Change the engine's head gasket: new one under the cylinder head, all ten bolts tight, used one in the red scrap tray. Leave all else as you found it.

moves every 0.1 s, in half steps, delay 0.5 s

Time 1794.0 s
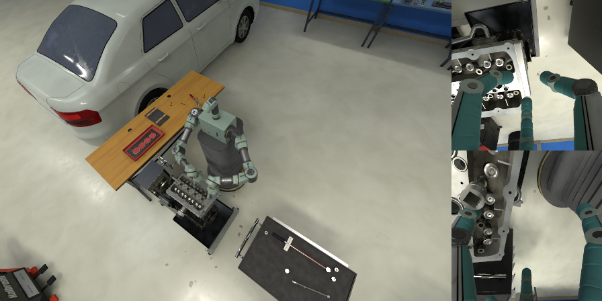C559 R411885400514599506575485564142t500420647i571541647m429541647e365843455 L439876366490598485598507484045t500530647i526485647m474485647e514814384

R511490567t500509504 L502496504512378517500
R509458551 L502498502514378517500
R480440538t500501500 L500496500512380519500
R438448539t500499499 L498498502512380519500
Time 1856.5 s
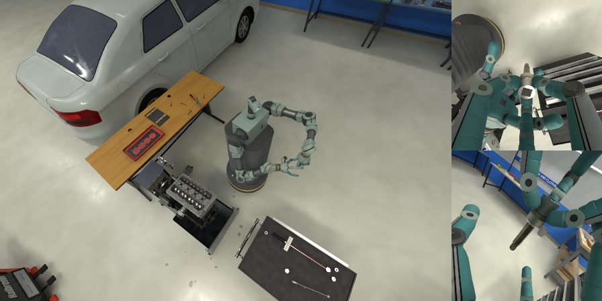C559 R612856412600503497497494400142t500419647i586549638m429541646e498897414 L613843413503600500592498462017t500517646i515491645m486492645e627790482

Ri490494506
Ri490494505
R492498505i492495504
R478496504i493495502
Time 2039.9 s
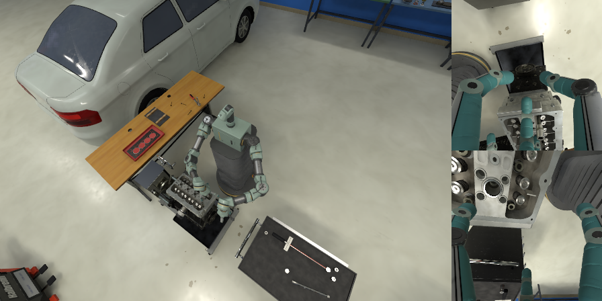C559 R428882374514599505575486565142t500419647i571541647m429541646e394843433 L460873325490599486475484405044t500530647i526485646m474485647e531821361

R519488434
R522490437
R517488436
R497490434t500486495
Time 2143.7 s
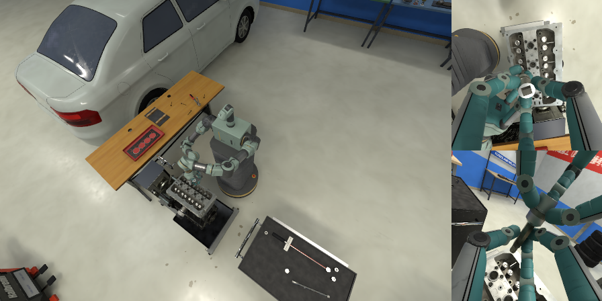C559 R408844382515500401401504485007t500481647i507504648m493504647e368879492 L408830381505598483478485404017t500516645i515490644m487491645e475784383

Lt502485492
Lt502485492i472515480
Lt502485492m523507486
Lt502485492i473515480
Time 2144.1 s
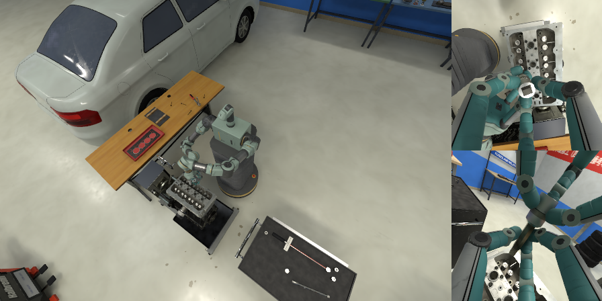C559 R408844382515500401401504485004t500483646i506503646m494503646e368879492 L408830381505599484478485403017t500516646i515490644m487491645e475784383

Lt502485492
Lt502485492
Lt502485492
Lt502485492
Lt502485492
Rt500504499i494496497m506497497 Lt502485492
Rt500501499i499499499m501499499 Lt502485492
Rt500499500i501501500m499500500 Lt502485492
Rt500498500i502501500m498501500 Lt502485492
Rt500497500i503501500m497502500 Lt502485492
Rt500495500i506503500m494504500 Lt502485492
Rt500494500i511506500m489506500 Lt502485492
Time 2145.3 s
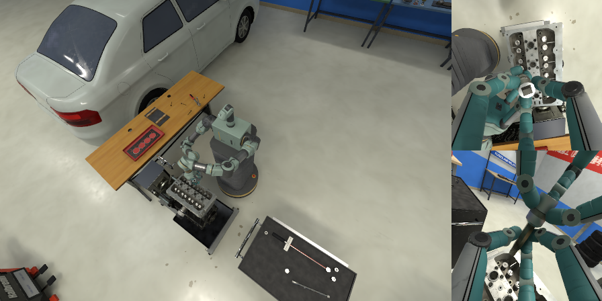C559 R408844382515500401401504485004t500483646i506504646m494503646e368879492 L408830381505599484479485403017t500516646i515490644m487491645e475784383

Rt500496500i512506499m491505500 Lt502485492
Rt500500501i507504500m495503500 Lt502485492
Rt500504500i502501500 Lt502485492
Rt500504500i499499501 Lt502485492
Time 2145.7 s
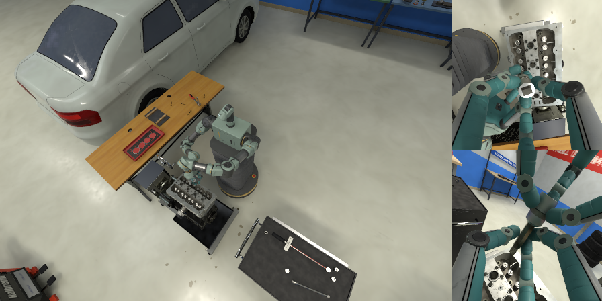C559 R408844382515500401401504485013t500479646i509506646m490506646e368879492 L408830381505598483479485404017t500516646i515491644m487491645e475784383

Lt502485492m523508486
Lt502485492
Lt502485492
Lt502485492i473515481
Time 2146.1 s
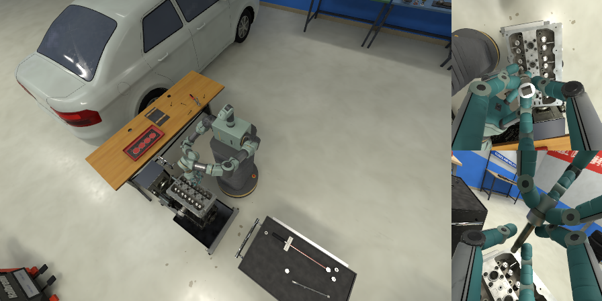C559 R408844382515500401401504485028t500476647i519511646m482510646e368879492 L408830381505598483478485404017t500516646i515491644m487491645e475784383

Lt502485492
R503496506 Lt502485492
R501496514 Lt502485492
R500498522 L504496502500504500500t502485492
R499498530e486492524 L504496502500518500500t502485491
R499498530 L504496504502534500500t502485491
R500496522 L504498502502544500500t502484492
L506498501502548500500t502483491i468518475m525509484
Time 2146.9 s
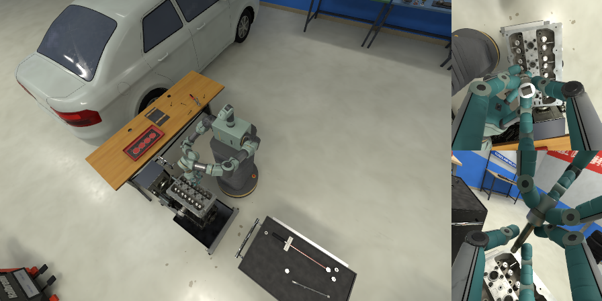C559 R408844382515500401401504485025t500479646i518510647m482510646e368879493 L408830381505598483478485404017t500516646i515491645m487491645e475784383

L506498499502548502500t502482490i467518473m527510482
R504498500 L506496501502546502500t502482489i469517476
L506496501504546502500t502482490i470516478m526510483
L504496502502546500500t502482490i470516477
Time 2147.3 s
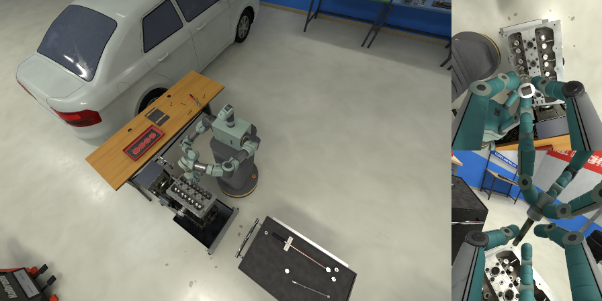C559 R407844387515500401401504485025t500479646i518510647m482510646e366878496 L408830381504598483470485406017t500516645i515490645m487491645e475786382

L504498502502548500500t502482490i468518476m527511482
L504498502502548500500t502482490i468518475
L506496501502548502500t502482490i469517476
L506496499502546502500t502482490m527510482
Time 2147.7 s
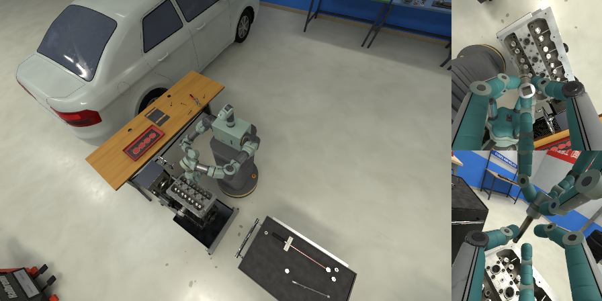C559 R407844388515500401401504485025t500479646i518510647m482510646e366878497 L409830381499599484445486418017t500515645i515490644m487491645e477790379

L506496499502546502500t502482490e505518491
L506496501502546500500t502482490
L504496502502548500500t502482490
L504496502502548500500t502482490e502514496
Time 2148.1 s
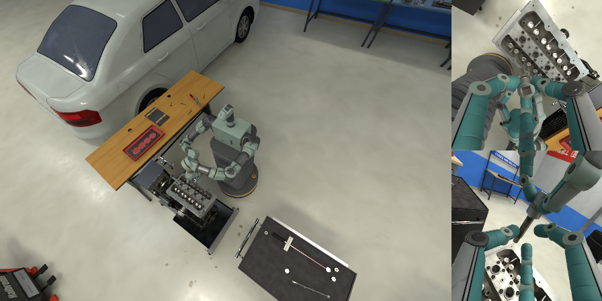C559 R407844388515500401401504485025t500479646i518510647m482510646e366878497 L409830381495599487424487436017t500515645i515490644m487491645e478794377

L504498502504548502500t502482490
R504498500 L504498500504546502500t502482490
R505498491 L504498502504546502500t502482490e502512496
R507498485 L504496500502546500500t502482490
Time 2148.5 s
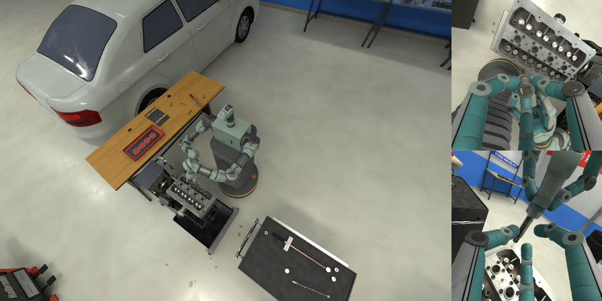C559 R407844387515500401401504485025t500479646i518510647m482510646e366878497 L409830381491599491408488463017t500515645i515490644m487491645e479798375

R506496481 L506496499502546500500t502482490
R506496481 L506496499502542502500t502482490e498512498
R504496483 L504498502502528502500t502482490
R505496487 Lt502482490
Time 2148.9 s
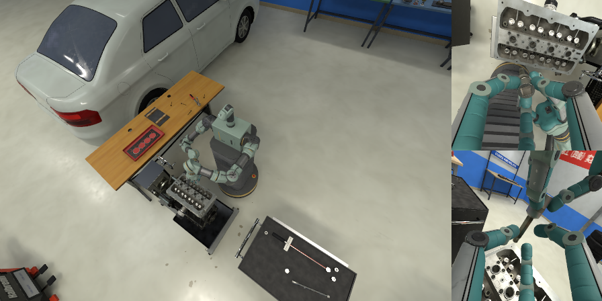C559 R407844388515500401401504485025t500479646i518510647m482510646e366878497 L409830381489599495402488487017t500515645i515490644m487491645e479800374

Lt502482490
Lt502482490
Lt502482490
Lt502482490
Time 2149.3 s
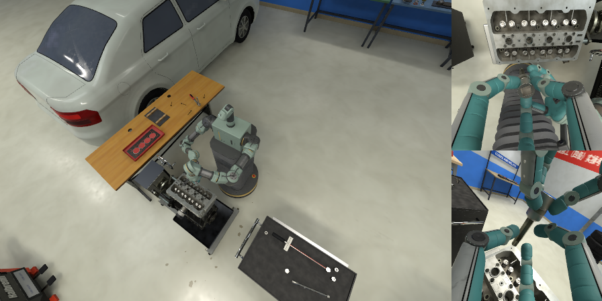C559 R408844385515500401401504485025t500479646i518510647m482510646e367878494 L409830381488599500402488514017t500515645i515490644m487491645e480801374

Lt502482490
R504498500 Lt502482490i469518476
R506498499 Lt502482490
R508498499 Lt502482490
L504496502t502482490i469517476
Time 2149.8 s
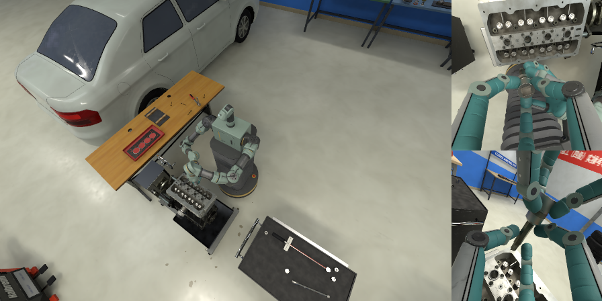C559 R408844383515500401401504485025t500479646i518510647m482510646e367878493 L409830381488599501403488520017t500515645i515490644m487491645e480802374

Lt502482490
Lt502482490
Lt502482490
Lt502482490
Rt500504500i496498500m503498500 Lt502482490
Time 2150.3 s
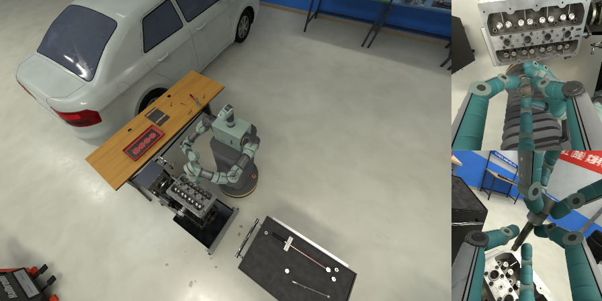C559 R408844383515500401401504485025t500479646i518510647m482510646e367879492 L409830381488599501403488520017t500515645i515490644m487491645e480802374

Lt502482490
Rt500504500i495498500m503498500 Lt502482490
Rt500504500i495497500m504498500 Lt502482490
Rt500499500i495497500 Lt502482490
Rt500499500i495497500m500500501 Lt502482490
Ri494496499m499501500 Lt502482490
Ri494496499m498501500 Lt502482490
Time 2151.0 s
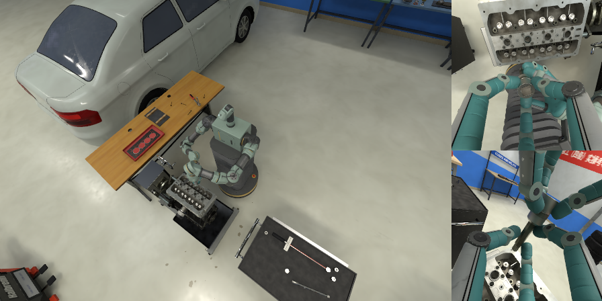C559 R409844383515500401401504485020t500482646i516509647m484509646e368879492 L409830381488599501403488520017t500515645i515490644m487491645e480801374

Ri494495499 Lt502482490
Rt500503499i496496498m503498499 Lt502482490
Rt500517492i481487485m520488488 Lt502482490
Rt500528483i469480469m533481474 Lt502482490
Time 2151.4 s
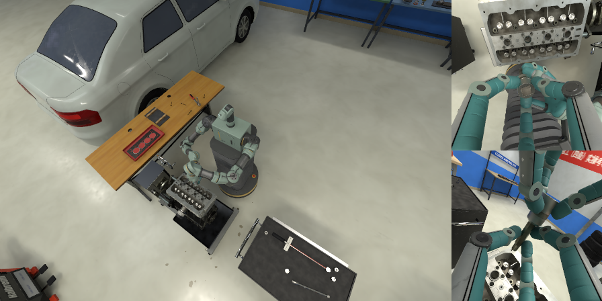C559 R409844383515500401401504485015t500482647i511507648m487508647e368879492 L409830381488599501403488520017t500515645i515490644m487491645e480801374

Rt500533477i467477462m533480468 Lt502482490i469518476
Rt500532478i468478465 Lt502482490
Ri468478464m531482470 Lt502482490
Lt502482490
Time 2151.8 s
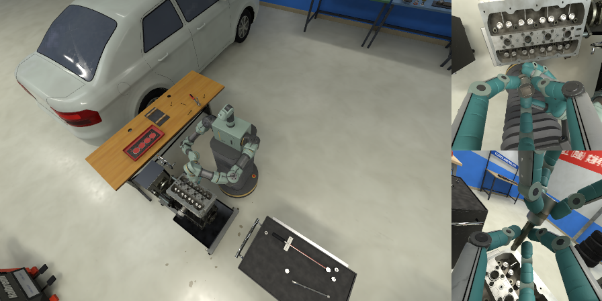C559 R408844383515500401401504485011t500482647i506506647m487508646e368879492 L409830381488599501403488520017t500515645i515490644m487491645e480801374

Lt502482490
Lt502482490
Lt502482490
Lt502482490
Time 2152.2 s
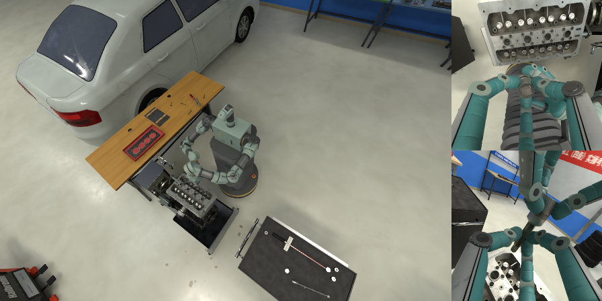C559 R409844383515500401401504485003t500485646i502505645m493505643e368879492 L409830381488599501403488520017t500515645i515490644m487491645e480801374

Lt502482490
Lt502482490
Lt502488494i478512486m518507489
Lt500497499i494503498m505502498
Lt500501500i501500500m499500500
Lt500502500i501499500m498499500
Lt500503499i502499499m497498499
Lt500506500i504498500m495496500
Lt500514501i511494501m489494501
Lm489495501
Li506497501m492497501
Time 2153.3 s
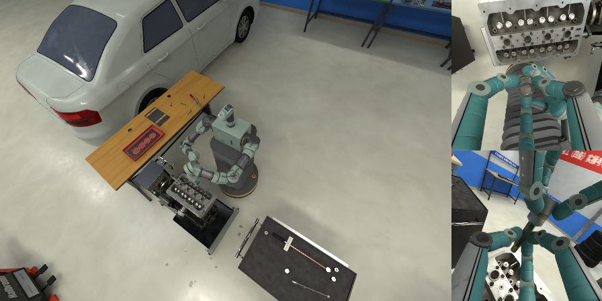C559 R409844383515500401401504485003t500485646i502505645m493505643e368879492 L409830381488599501403488520021t500518646i518489646m485491645e480801374

hold
hold
hold
Lm499499500
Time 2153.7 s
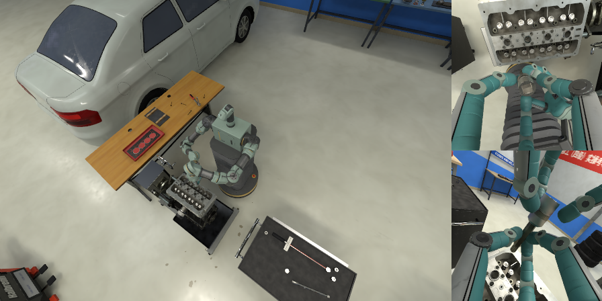C559 R409844383515500401401504485003t500485646i502505644m493505643e368879492 L409830381488599501403488520043t500530646i526485646m476486646e480801374

hold
L502494502
L504482502
L504464502
L504442502
L502436502
L502452502e495460515
L504476502
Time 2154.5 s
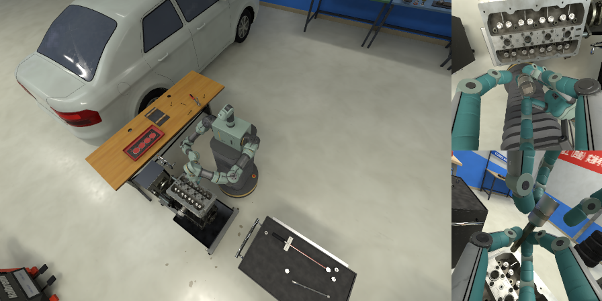C559 R409844383515500401401504485003t500485646i502505644m493505643e368879492 L409830381488599501403488520049t500532646i528484646m472484646e480801374

L504492502
hold
hold
L535498484500500496500
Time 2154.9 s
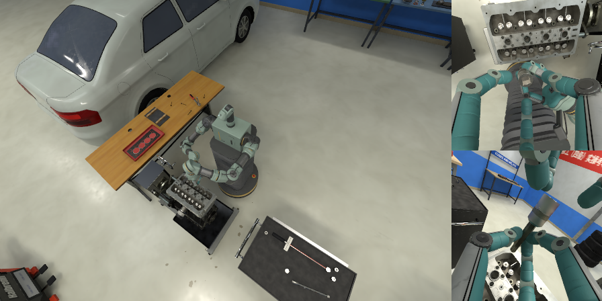C559 R409844383515500401401504485003t500485646i502505644m493505643e368879492 L409821381487599501403488520049t500532646i528484646m472484646e480793376

L565498469499500492500e550480481
L592498452499500488500
L597496450499502486500e572472478
L597496450501502486500e571474483
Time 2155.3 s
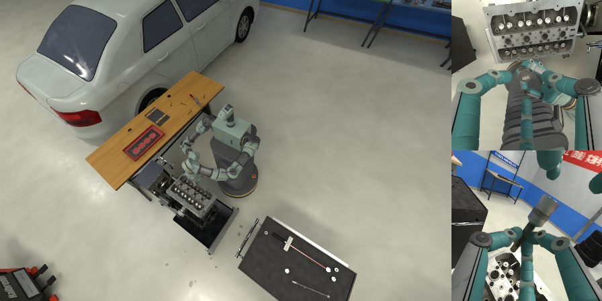C559 R409844383515500401401504485003t500485646i502505644m493505643e368879492 L409820381488599501403488520049t500532646i528484646m472484646e480792376

L590498454501492486500e567474487
L563498469501454490500
L533498487501412494500
L510496499502380498500
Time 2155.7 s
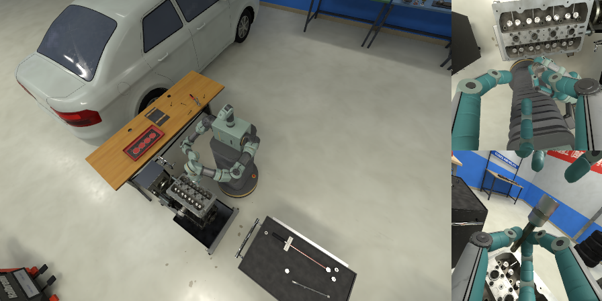C559 R408844383515500401401504485003t500485646i502505644m493505643e368879492 L417820377491600500402491520049t500532646i528484646m472484646e487789373

L502496502500368500500
L500496502500366500500
L502498502500364500500
L502498502500366500500
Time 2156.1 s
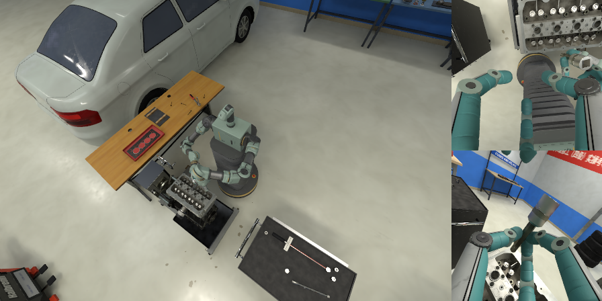C559 R409844382515500401401504485003t500485646i502505644m493505643e368879492 L433820368499600500401499514049t500532646i528484646m472484646e500784371

L502498502500366500500
L502496504500366500500
L502496504500366500500
L502496502500366500500e490470523
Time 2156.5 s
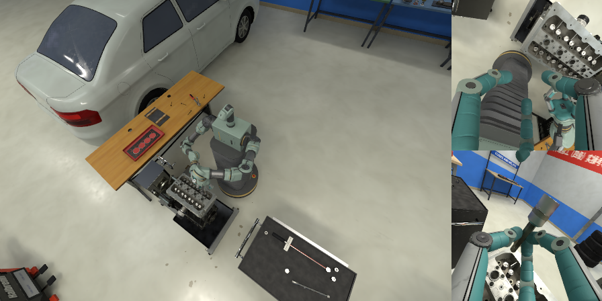C559 R409844383515500401401504485003t500485646i502505644m493505643e368879492 L434820368500600500424500435049t500532646i528484646m472484646e503774375

L506502499502372500500e495488511
L523530490502402500500
L546564479502438500500
L563588469500466500500
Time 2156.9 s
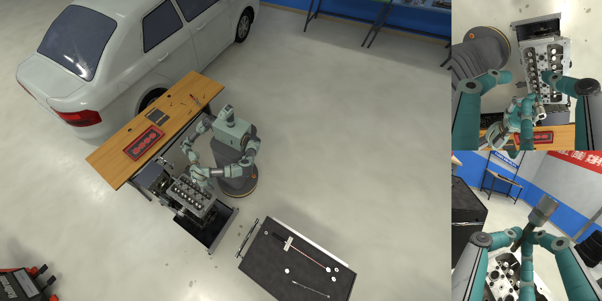C559 R409844383515500401401504485003t500485646i502505644m493505643e368879492 L434820368500600500485500401049t500532646i528484646m472484646e504768378

L571594466500476500500
L571594468500478500500
L569594471500478500500
L567594471500476500500
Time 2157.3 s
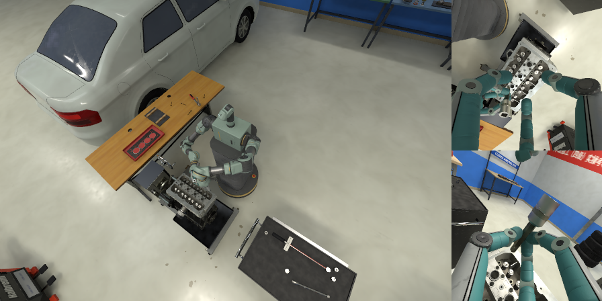C559 R409844383515500401401504485003t500485646i502505644m493505643e368879492 L434821368499600500557501418049t500532646i528484646m472484646e504764381

L567594471500476500500
L567594469500476500500
L565588471500480500500
L546560479500486500500
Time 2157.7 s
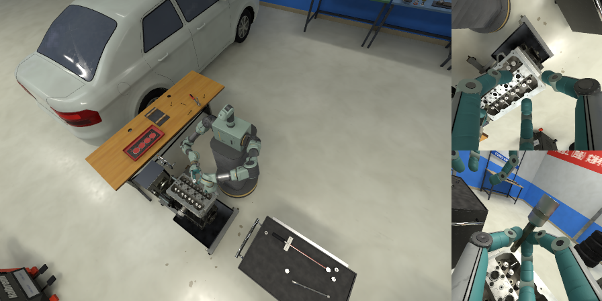C559 R409844382515500401401504485003t500485646i502505644m493505643e368879492 L445837362500600500571501430049t500532646i528484646m472484646e515771375

L523528492
hold
hold
hold
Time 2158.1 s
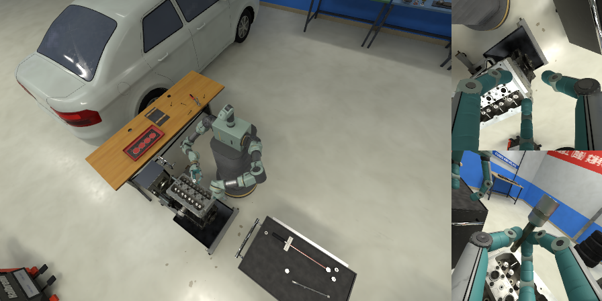C559 R409844383515500401401504485003t500485646i502505644m493505643e368879492 L457854356499600501580501441049t500532646i528484646m472484646e525780369

hold
L502498502
B499503500
B496511499
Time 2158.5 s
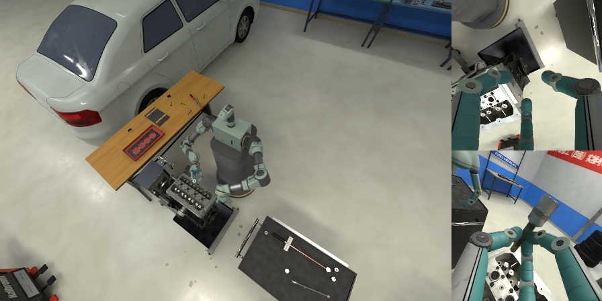C559 R409844382515501401401504485003t500485646i502505644m493505643e368879492 L463862353499600501584501446049t500532646i528484646m472484646e530785367

B492523499
B488536498
B484547498
B481556497
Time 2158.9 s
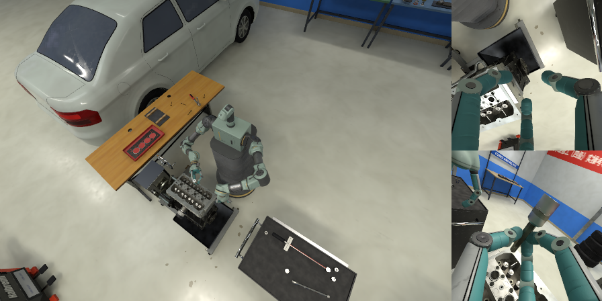C559 R409844382515500401401504485003t500485646i502505644m493505643e368879492 L462862353499600501584501446049t500532646i528484646m472484646e530785367

B479562497
B478565496
B478566496
B479563497
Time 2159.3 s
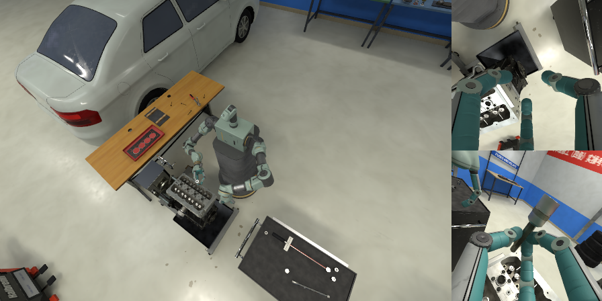C559 R420844380514500401401504486003t500485646i502505644m493505643e381879489 L474862351500600501584500445049t500532646i528484646m472484646e543785363

B480559497
B482551498
L496496504 B486542498
B490529499
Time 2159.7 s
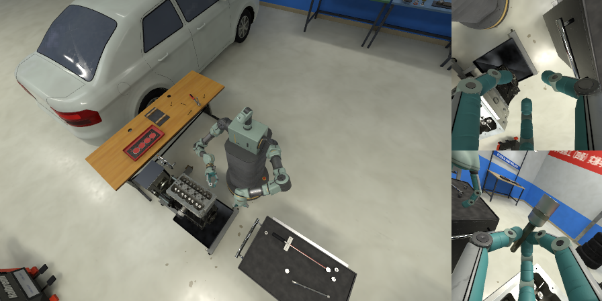C559 R446844373513500401401504487003t500485646i502505644m493505643e406879484 L499862343499600501583501444049t500532646i528484646m472484646e567785356

B495516499
B498507499
B500506500
B501511500
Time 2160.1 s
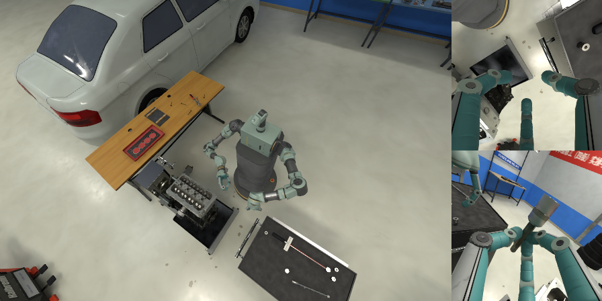C559 R468844367513501401401504487003t500485646i502505644m493505643e428879478 L521862337499600501583501444049t500532646i528484646m472484646e587785350

B501518500
B501525500
B501532500
B502539501
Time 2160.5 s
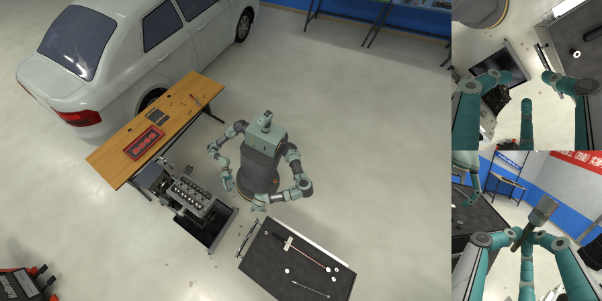C559 R470845366512500401401504488003t500485646i502505644m493505643e432879478 L523862336500600501583501444049t500532646i528484646m472484646e591785348

B503544500
B503549500
B503553500
B503558501
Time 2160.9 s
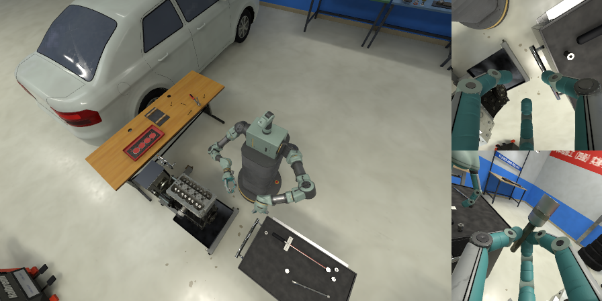C559 R477844362512500401401504488003t500485646i502505644m493504643e437879473 L529862332500600501583501444049t500532646i528484646m472484646e597785344

B504562500
B504566500
B504569500
B504571501
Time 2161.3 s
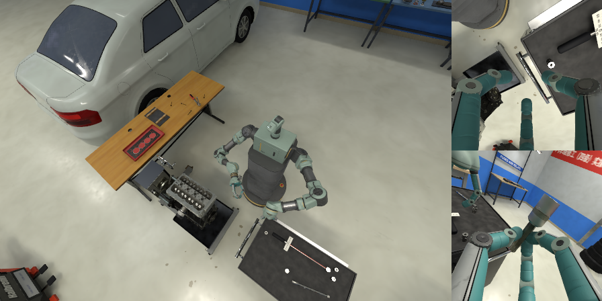C559 R491844351512500401401504488003t500485646i502505644m493504643e450879463 L544862320500600501583501444049t500532646i528484646m472484646e610785334

B504573501
B504574501
B504574500
B504574500
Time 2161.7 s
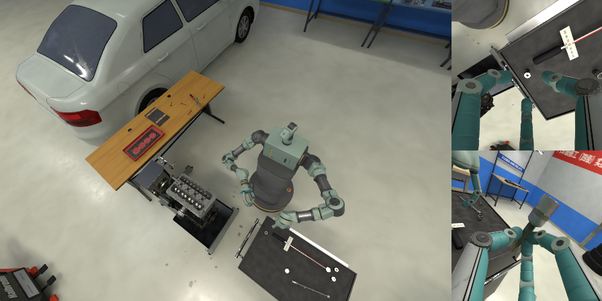C559 R513844333513500401401504487003t500485646i502505644m493504643e475879444 L566862303500600501583501444049t500532646i528484646m472484646e634785315

B504573500
B504572501
B504569501
B503567500
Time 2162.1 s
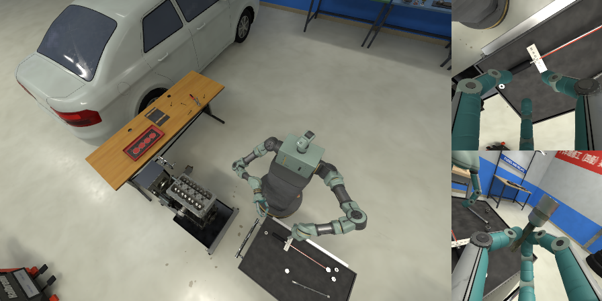C559 R534844317513500401401504487003t500485646i502505644m493504643e492879430 L587862287500600501583501444049t500532646i528484646m472484646e652785302

B503563500
B503560500
B503555501
B503551500
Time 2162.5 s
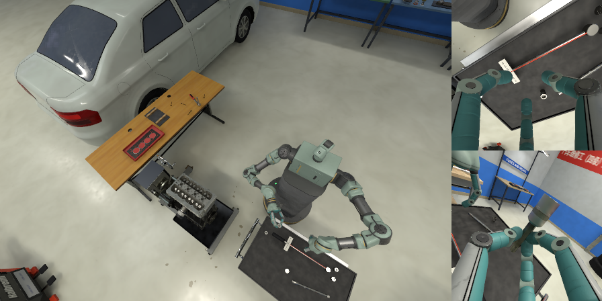C559 R557844299513500401401504487003t500485646i502505644m493504643e515879412 L610862269499600501583501444049t500532646i528484646m472484646e675785284

B503545500
B502540500
B502534501
B501528500
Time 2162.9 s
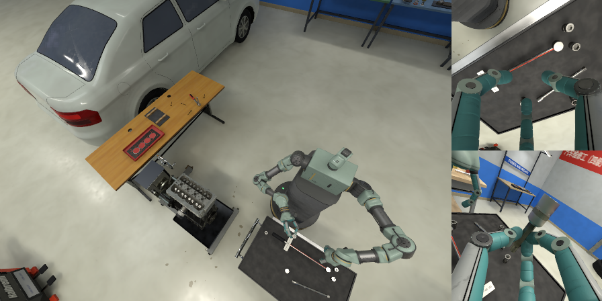C559 R577844284513500401401504487003t500485646i502505644m493504643e535879396 L630862254499600501583501444049t500532646i528484646m472484646e695785268

B501521500
B501514500
B501508500
hold
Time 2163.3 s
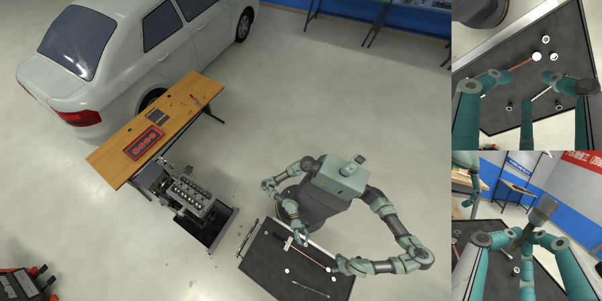C559 R591844273513501401401504487003t500485646i502505644m493504643e550879385 L644862243499600501583501444049t500532646i528484646m472484646e710785257

hold
hold
hold
hold
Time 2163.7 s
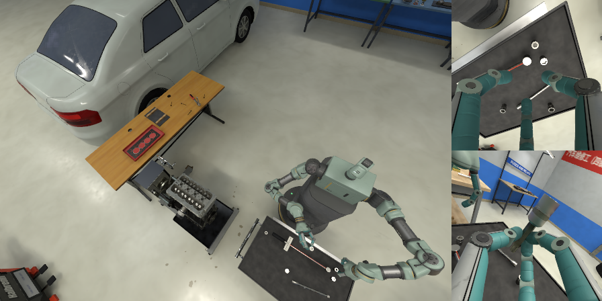C559 R597844268513501401401504487003t500485646i502505644m493504643e557879379 L650862238499600501583501444049t500532646i528484646m472484646e717785251

hold
hold
hold
hold
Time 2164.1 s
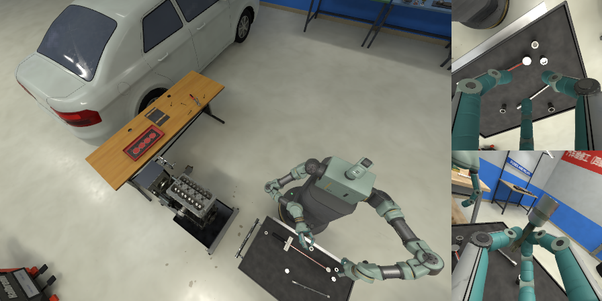C559 R597844268513500401401504487003t500485646i502505644m493504643e558879379 L650862238500600501583501444049t500532646i528484646m472484646e718785251

R500502504 L500502504
R502514502e500516498 L502514502e494520499
R502532502e500534498 L502532502e494538499
R502552502e500552500 L502552502e494556499
R500560502e502558502 L500562502e494564497
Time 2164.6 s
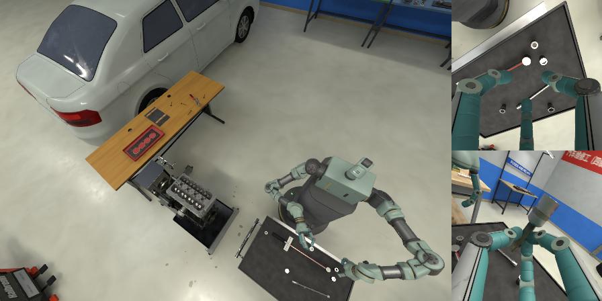C559 R597844268513500401401504487003t500485646i502505644m493504643e558879379 L650862238499600501583501444049t500532646i528484646m472484646e718785251

R500558502e502556504 L500560502e494562497
R500550502e500552500 L500552504e496556496
R500546504e500548498 L502546504e496552498
R502544504e498548496 L502542504e496552500
